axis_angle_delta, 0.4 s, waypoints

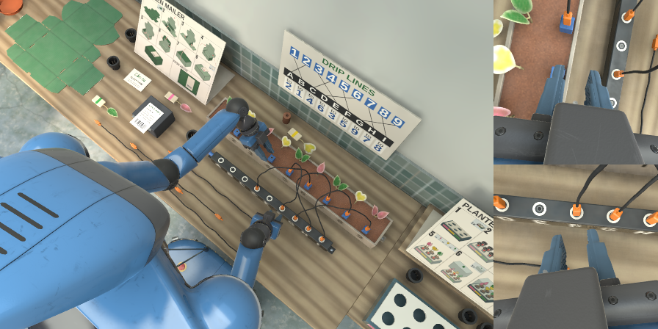R 422 -112 101, 60 5 -80, 25 -96 12, 28. L 575 47 153, 1 -59 -81, -100 -3 1, 28. Base. Camera 103 -252 1510, 27 23 -94, 64 -77 0

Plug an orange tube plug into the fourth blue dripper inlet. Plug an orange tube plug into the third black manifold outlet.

right position: -1.8 0.6 1.4; rotation: -0.60 0.52 0.60 25.7
left position: -4.7 9.6 1.3; rotation: 1.00 0.05 -0.04 18.9
base: 0.0 0.0 0.0
